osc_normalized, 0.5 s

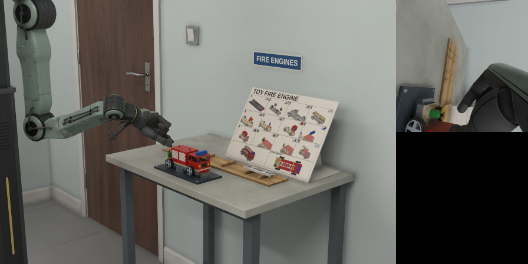R 422 -313 104, 57 -53 -63, 71 70 5, 12, tips 19 34 148, 20 78 150, 8 52 90, -14 48 79. Base. Camera -821 -1955 648, 63 74 -24, 76 -65 0

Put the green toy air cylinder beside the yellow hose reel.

[0.039, -0.066, 0.073, 0.011, 0.012, -0.043, 0.57, -0.006, -0.057, -0.001, -0.006, 0.042, 0.000, 0.000, 0.000, 0.000, 0.000, 0.000, 0.000, 0.000, 0.000, 0.000]
